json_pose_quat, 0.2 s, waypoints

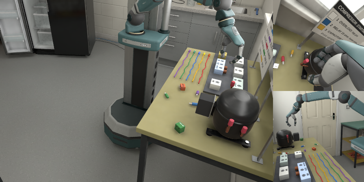R 433 613 259, -1 -10 -100, 48 87 -9, 34, tips 15 22 124, 24 72 125, 6 72 125. Base. Camera 1388 559 643, -77 -30 -57, -40 92 5
{"arm": {"position": [0.433, 0.613, 0.259], "rotation": [0.009, 0.248, 0.968, -0.047], "gripper": 0.034, "thumb": [0.015, 0.022, 0.124], "index": [0.024, 0.072, 0.125], "middle": [0.006, 0.072, 0.125]}, "base": [0.000, 0.000, 0.000]}

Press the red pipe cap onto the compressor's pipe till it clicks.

{"arm": {"position": [0.426, 0.601, 0.288], "rotation": [0.008, 0.247, 0.968, -0.049]}}
